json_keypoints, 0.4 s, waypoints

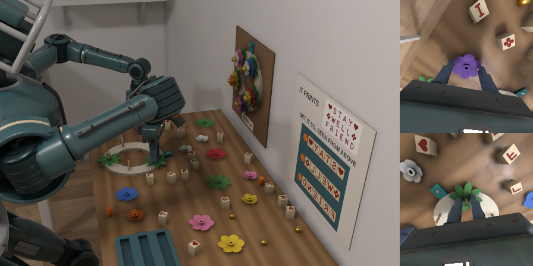R 420 57 31, 0 0 -100, -54 -84 0, 21. L 459 286 22, -1 0 -100, 36 -93 0, 58. Base. Camera 28 -1060 753, 39 79 -48, 90 -43 1
{"right": {"points": [420.1, 58.0, 151.3, 431.0, 74.9, 31.2, 408.7, 40.0, 31.4]}, "left": {"points": [459.1, 285.9, 142.4, 472.7, 249.4, 22.4, 444.3, 322.0, 22.4]}, "base": [0.0, 0.0, 0.000]}

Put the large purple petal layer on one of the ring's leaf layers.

{"right": {"points": [450.1, 33.6, 194.1, 471.0, 60.6, 74.0, 433.5, 3.2, 74.2]}, "left": {"points": [428.2, 255.3, 191.7, 441.1, 220.1, 71.7, 414.1, 290.0, 71.7]}, "base": [-0.1, 0.1, 0.000]}
